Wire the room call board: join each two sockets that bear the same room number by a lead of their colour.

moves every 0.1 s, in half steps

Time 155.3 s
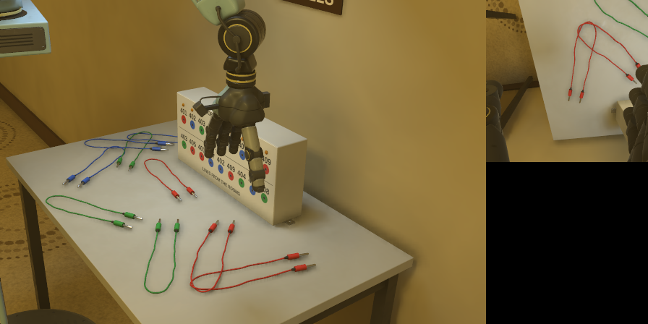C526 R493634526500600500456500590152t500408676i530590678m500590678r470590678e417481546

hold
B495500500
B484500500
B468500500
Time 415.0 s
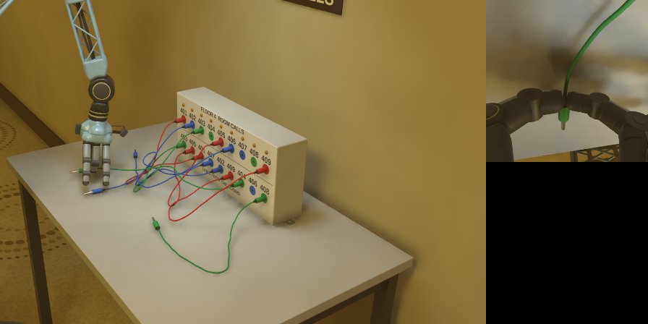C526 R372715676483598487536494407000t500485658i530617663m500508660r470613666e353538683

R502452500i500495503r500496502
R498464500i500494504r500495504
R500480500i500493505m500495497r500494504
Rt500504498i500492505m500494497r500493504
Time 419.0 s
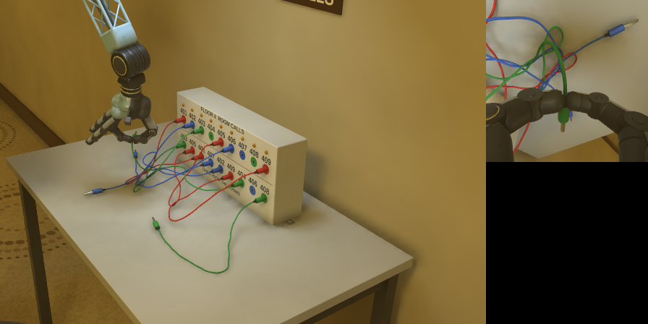C526 R413680655494597523400493503000t500485658i530622660m500508660r470623658e356516659

R553488473500558498500
R554490477500558500500
R560494482502560500500
R566498491502558498500
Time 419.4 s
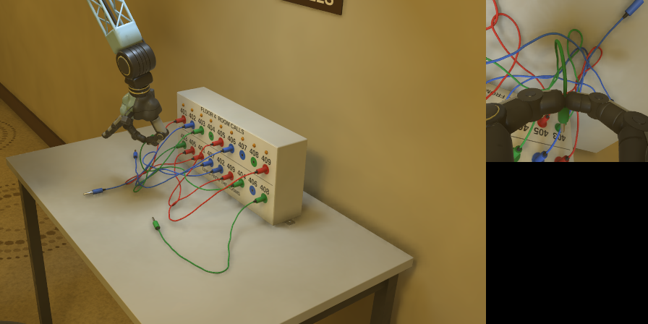C526 R424678651504597524410493543000t500485658i530622660m500508660r470623658e358518659

R571502496500558498500
R570506502500554498500
R567510507500548498500
R560510509500538498500
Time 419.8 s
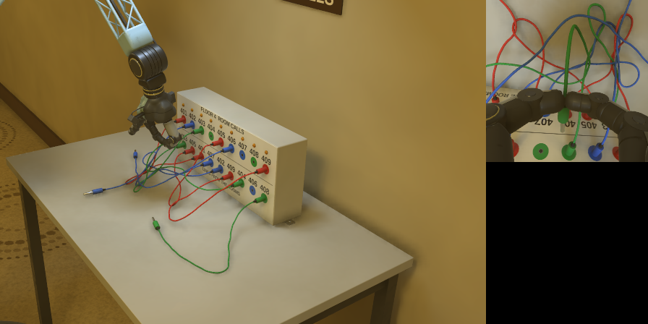C526 R438679651512597521431493572000t500485658i530622660m500508660r470623658e361523664

R550508511500530498500
R533506511502520498500
R520504508502512498500
R509502502
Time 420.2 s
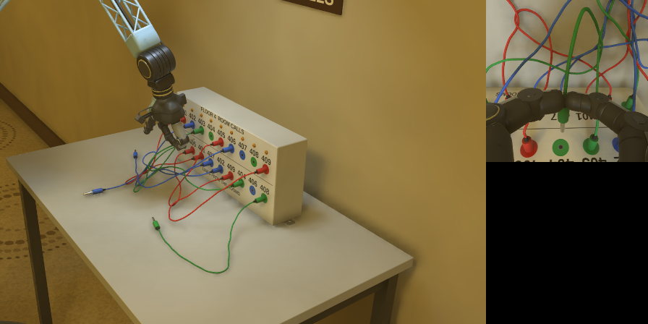C526 R445681653515597520441493580000t500485658i530622660m500508660r470623658e363527667

R504502499500502500500
hold
hold
hold
R508500506
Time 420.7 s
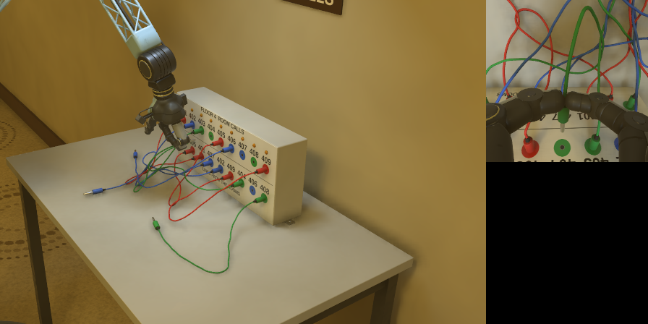C526 R445681653515597519441493581000t500485658i530622660m500508660r470623658e363528667

R518500514498498500500
R533500525497498503500
R544500533497498503500
R544500533498498502500
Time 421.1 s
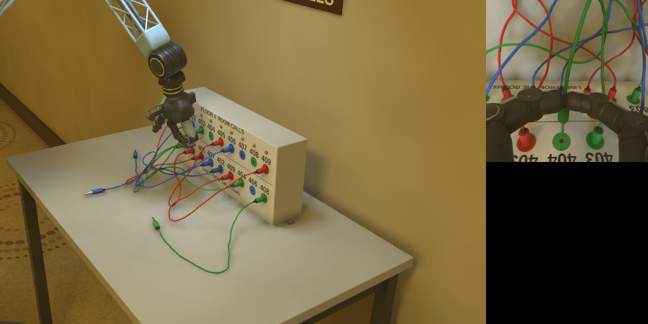C526 R451681657514597518441493580000t500485658i530622660m500508660r470623658e364532670

R539500528
R527498520
R520498516
R517500512
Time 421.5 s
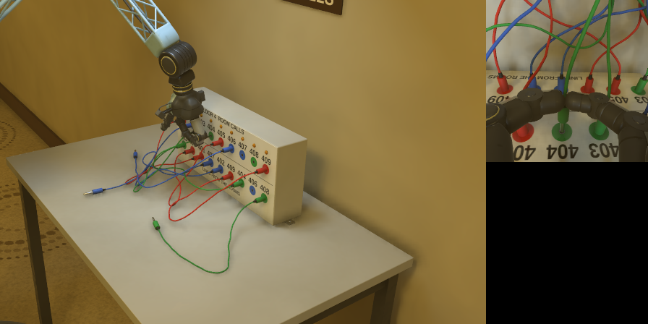C526 R457681662513598518440493580000t500485658i530622660m500508660r470623658e366536673

R517500512
R517500512
R517500512
R520498514
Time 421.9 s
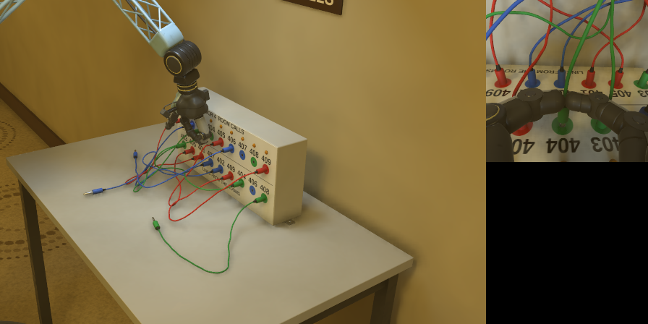C526 R461681664513598518440493580000t500485658i530622660m500508660r470623658e367538674

R520500514
R522498517r500503497
R523500519
R522500517
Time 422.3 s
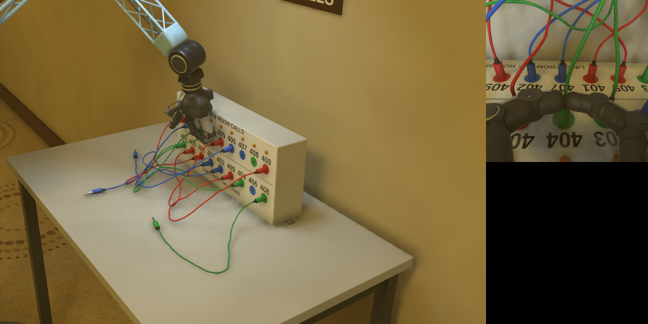C526 R463681666513598518440493580000t500486657i530622660m500508660r470626656e368540675

R521500518
R522500517t500502499
R520500516
R510498510
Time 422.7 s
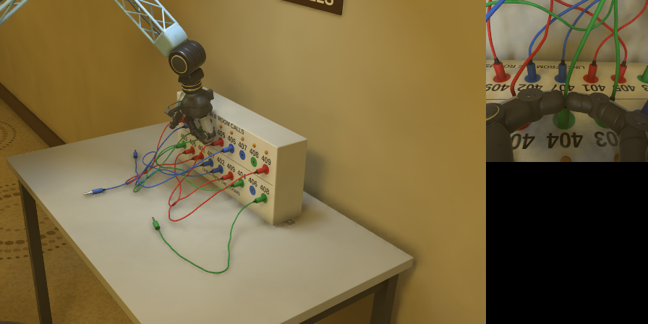C526 R463681666513598518441493580000t500486657i530622660m500508659r470626655e368540675

R500498502
R498500500
hold
hold
Rt500501501i500504496m500505501r500498502
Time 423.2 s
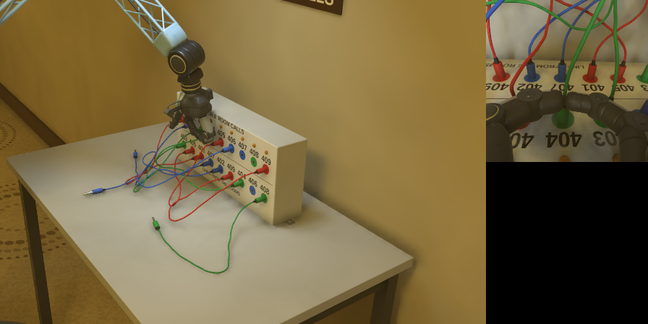C526 R463681666513597518440493580000t500485657i530622660m500508659r470626655e368539675

Rt500497501m500510501
Rt500492501m500515501
Rt500489501i500504496m500512500
Rt500489501m500506500
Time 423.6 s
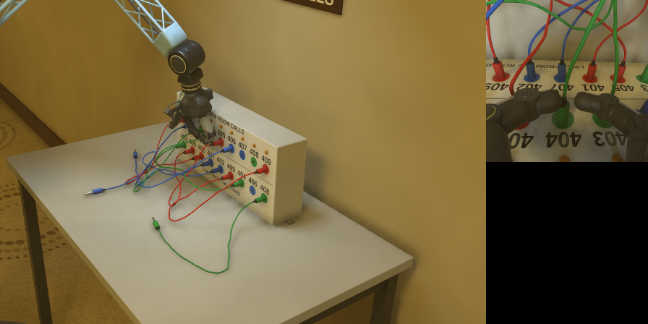C526 R463681666513597518440493580017t500480658i530622660m500520660r470625657e368539675

Rt500496500m500501500
R498498498t500500499m500499500
R497490497
R492480494t500501500
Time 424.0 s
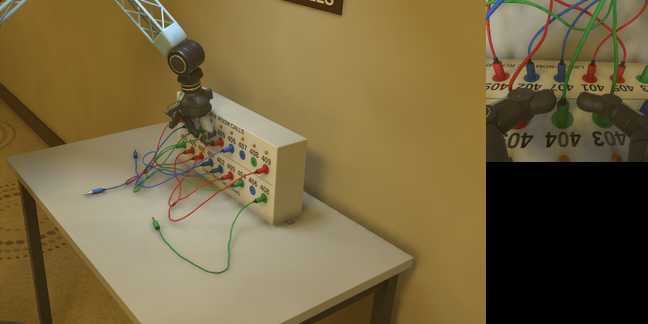C526 R463681666513597518440493580022t500476658i530622659m500521660r470624657e368539675

R483464489500498500500
R473456488500496500500
R458462487500490500500
R444476488500484500500
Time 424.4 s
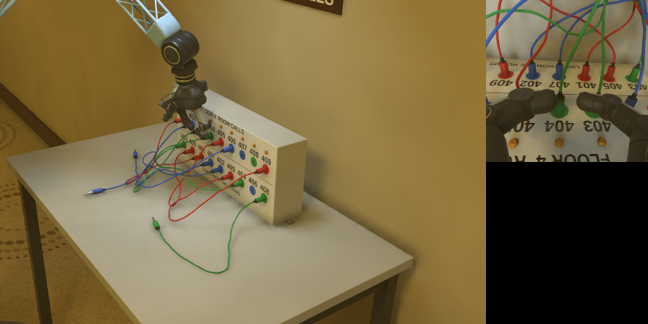C526 R458673664513597519438494578021t500477658i530622659m500521660r470624657e362532672

R431492502500476500500
R422498516500470500500
R420502535502466500500
R423502549502464500500
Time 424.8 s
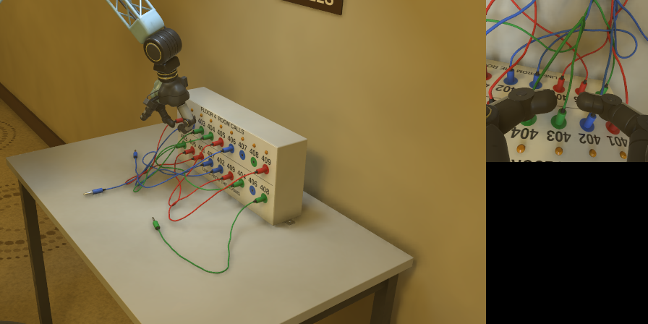C526 R443672667510597521424494564021t500477658i530622659m500521660r470624657e355524669

R430504561502462500500
R434504571500462500500
R437504574502462502500
R437502576502462502500
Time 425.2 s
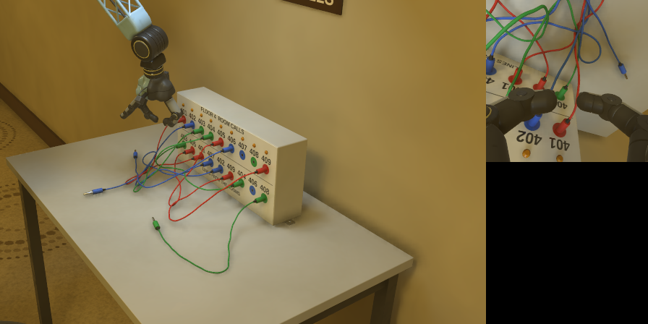C526 R429673680505597524409494542020t500477658i530622659m500521660r470624657e349520669

R439502576502462500500
R439506576502462500500
R439514576502462500500
R440524571504462501500
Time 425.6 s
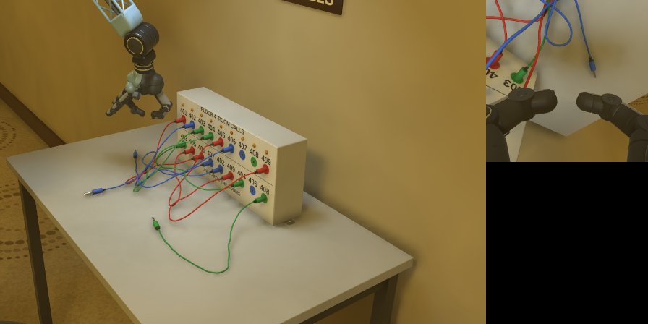C526 R417674695499597526402494517020t500477658i530622659m500521660r470624657e343519671

R443544566504464501500
R450564559502466502500
R459582546502470502500e522550542
R469586534502474500500
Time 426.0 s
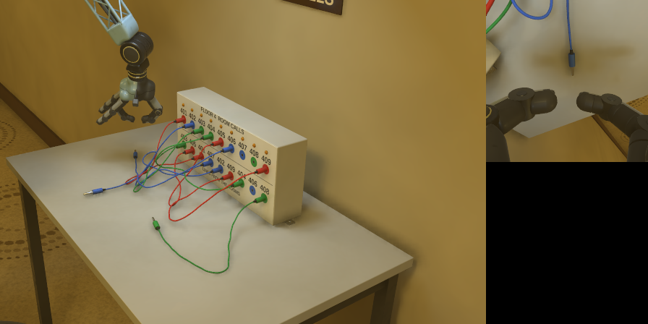C526 R407683706493596526400494495020t500477658i530622659m500521660r470624657e345526678

R478578521502480500500
R487564513502486500500
R493546506
R496530501502496500500
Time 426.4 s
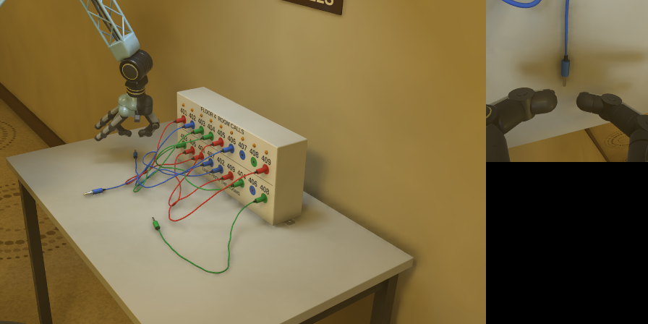C526 R403699711490596525402494482020t500477658i530622660m500521660r470624657e350535683

R498512500
R498504500
R500500500
hold
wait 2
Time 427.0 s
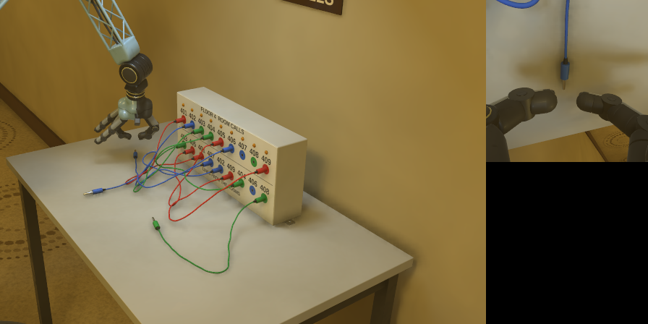C526 R403701711490596526402494481020t500477658i530622659m500521660r470624657e352536683

R500506498
R499518496
R499536494500502502500
R499550494
